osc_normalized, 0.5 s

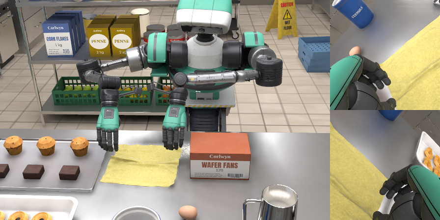R 533 -318 83, -1 -1 -100, 100 9 -1, 31, tips 15 23 124, 21 69 125, 4 69 125, -13 70 121, -27 72 109. L 525 -122 89, -1 0 -100, -99 16 1, 25, tips 15 -29 124, 21 -67 125, 4 -69 125, -12 -69 122, -27 -71 109. Camera 1702 -12 872, -87 -9 -48, -8 100 -4

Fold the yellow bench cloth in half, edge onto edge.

[0.009, -0.004, 0.010, 0.000, 0.000, 0.000, 0.42, 0.000, -0.001, 0.000, 0.000, 0.004, 0.000, 0.000, -0.006, 0.000, 0.000, 0.000, 0.000, 0.000, 0.000, 0.000, 0.055, -0.008, -0.007, -0.001, -0.003, 0.056, 0.43, 0.001, 0.003, 0.004, 0.000, -0.001, 0.000, -0.005, 0.014, 0.000, 0.000, 0.000, 0.000, 0.000, 0.000, 0.000]
